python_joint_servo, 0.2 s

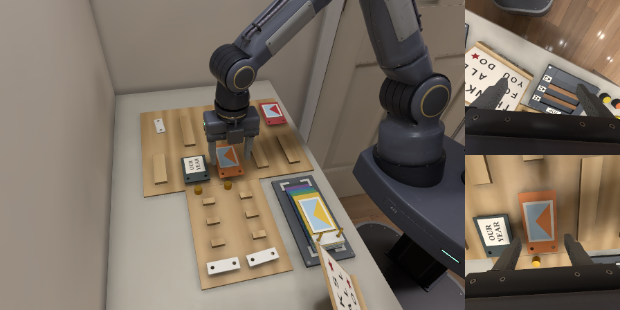R joints 18 24 2 97 -24 56 -72, 449 -360 39, 0 0 -100, -93 36 0, 69. L joints -15 19 0 86 -20 81 19, 460 183 196, 0 0 -100, 0 100 0, 110. Torso joints 415. Base. Camera 747 60 551, -42 -58 -70, -83 56 3
right.servo_j([0.308, 0.413, 0.029, 1.693, -0.420, 0.979, -1.259])
right.gripper.move(0.069)
left.servo_j([-0.258, 0.333, 0.004, 1.503, -0.344, 1.409, 0.335])
left.gripper.move(0.110)
torso.move(0.415)
base.move(0.000, 0.000, 0.000)

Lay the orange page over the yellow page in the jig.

right.servo_j([0.309, 0.418, 0.028, 1.694, -0.421, 0.972, -1.257])
base.move(0.000, 0.000, 0.001)
